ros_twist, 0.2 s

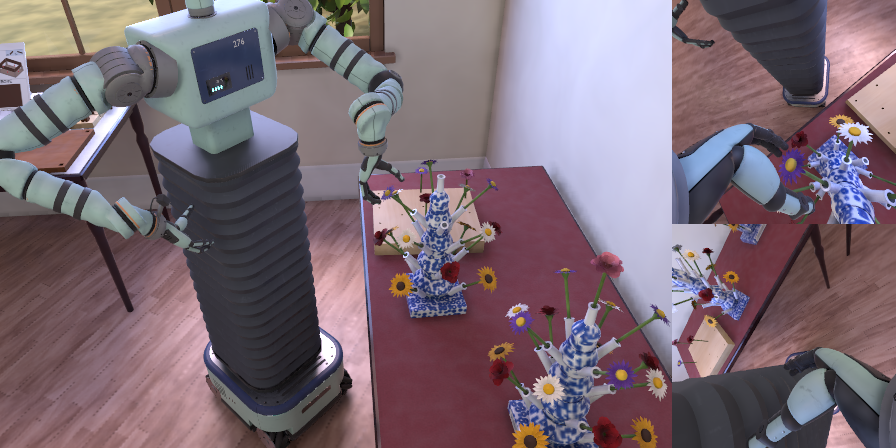R 123 -203 1000, -33 92 -22, 54 -1 -84, 81, tips 13 -10 103, 18 89 104, 3 90 105. L 444 131 1074, 44 48 -76, 43 63 65, 62, tips 13 -2 105, 20 -77 105, 5 -77 105. Base. Camera 1135 -684 1781, -59 54 -60, 71 70 -6

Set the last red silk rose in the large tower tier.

right_twist: {linear: {x: 0.000, y: 0.000, z: 0.000}, angular: {x: 0.00, y: 0.00, z: 0.00}}
right_gripper: {position: 0.081}
right_thumb: {thumb_x: 0.000, thumb_y: 0.000, thumb_z: 0.000}
right_index: {index_x: 0.000, index_y: 0.000, index_z: 0.000}
right_middle: {middle_x: 0.000, middle_y: 0.000, middle_z: 0.000}
left_twist: {linear: {x: -0.025, y: -0.027, z: 0.043}, angular: {x: 0.00, y: 0.00, z: 0.00}}
left_gripper: {position: 0.063}
left_thumb: {thumb_x: 0.000, thumb_y: 0.000, thumb_z: 0.000}
left_index: {index_x: 0.000, index_y: 0.000, index_z: 0.000}
left_middle: {middle_x: 0.000, middle_y: 0.000, middle_z: 0.000}
cmd_vel: {linear: {x: 0.000, y: 0.000}, angular: {z: 0.00}}
